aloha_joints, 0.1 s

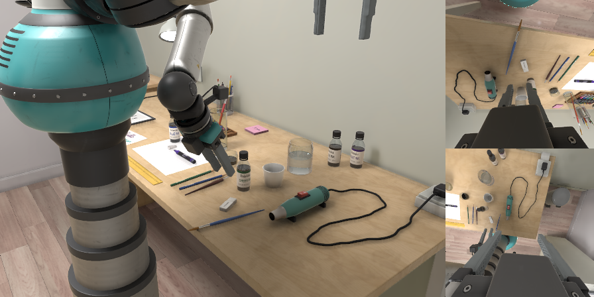R joints 114 49 -95 103 -72 99 -125, 389 -182 416, 0 0 -100, 0 -100 0, 80. L joints 86 -2 -133 126 42 -87 -27, 272 2 124, 51 9 -86, -17 99 0, 28. Torso joints 211. Camera -209 -588 496, 58 71 -39, 77 -64 -2
[1.504, -0.041, -2.327, 2.200, 0.739, -1.513, -0.467, 0.35, 1.990, 0.861, -1.661, 1.801, -1.251, 1.730, -2.187, 1.00, 0.211]

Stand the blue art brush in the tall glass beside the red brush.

[1.432, -0.064, -2.413, 2.191, 0.554, -1.537, -0.517, 0.35, 1.990, 0.860, -1.661, 1.801, -1.252, 1.729, -2.186, 1.00, 0.212]
